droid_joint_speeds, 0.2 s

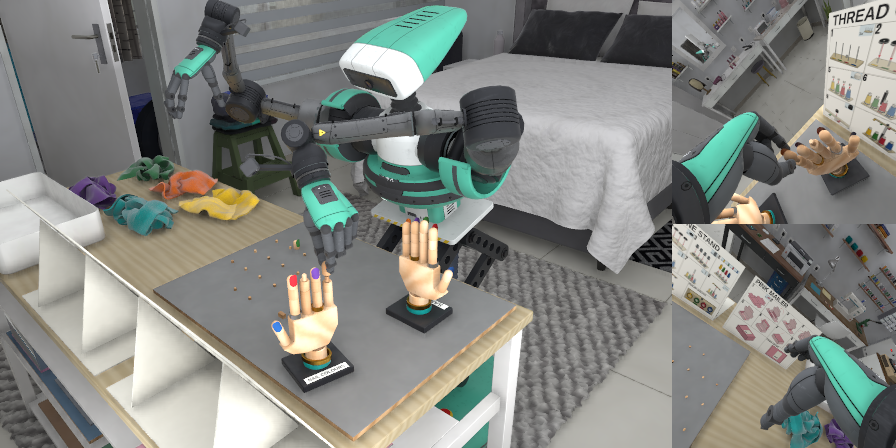R joints 119 63 -50 104 -95 112 -144, 461 -302 1193, 0 -1 -100, 100 0 0, 96, tips 15 -12 123, 21 106 124, 4 106 125, -13 107 122, -28 104 102. L joints 144 32 -120 91 89 -105 119, 570 233 1026, 2 5 -100, -28 -96 -5, 6, tips 15 -31 124, 16 -57 126, 7 -45 66, -10 -42 58, -21 -41 53. Torso joints 161. Base. Camera 1127 875 1512, -60 -67 -44, -72 69 -6

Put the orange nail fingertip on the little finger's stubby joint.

[0.00, 0.00, 0.00, 0.00, 0.00, 0.00, 0.00, 0.00, 0.000, 0.000, 0.000, 0.000, 0.000, 0.000, 0.000, 0.000, 0.000, 0.000, 0.000, 0.000, 0.000, 0.000, 0.000, 0.03, 0.10, 0.02, 0.14, -0.11, 0.13, -0.19, 1.00, 0.000, 0.000, 0.000, 0.000, 0.000, 0.000, 0.000, 0.000, 0.000, 0.000, 0.000, 0.000, 0.000, 0.000, 0.000, 0.000, 0.000, 0.000, 0.00]
